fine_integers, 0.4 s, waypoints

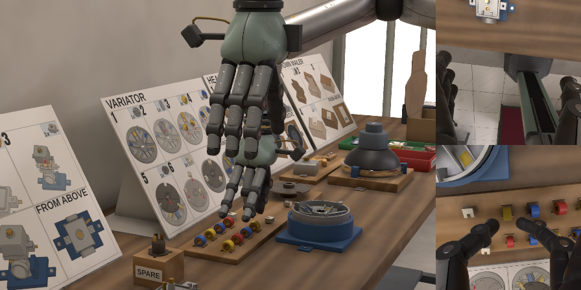R 576 -155 920, 0 6 -100, 3 100 6, 19, tips 0 -20 144, 23 98 133, 0 17 146, -23 98 133. L 414 255 1152, 0 0 -100, 0 -100 0, 126, tips 0 76 145, 23 -74 147, 0 -74 147, -23 -74 147. Base. Camera 110 1018 1309, 41 -89 -21, -91 -42 0
57648,-15528,91958,427,31382,963,1934,0,-2014,14430,2303,9776,13344,0,1690,14561,-2303,9776,13344,41402,25456,115188,31411,15,-25,12610,0,7572,14487,2303,-7407,14654,0,-7407,14654,-2303,-7407,14654,0,0,0

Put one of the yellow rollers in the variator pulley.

57658,-15543,89888,396,31374,967,1361,0,-1644,14330,2303,10173,12995,0,1172,14454,-2303,10173,12995,41380,25453,115197,31409,15,-16,12610,0,7572,14487,2303,-7407,14654,0,-7407,14654,-2303,-7407,14654,-3,2,3
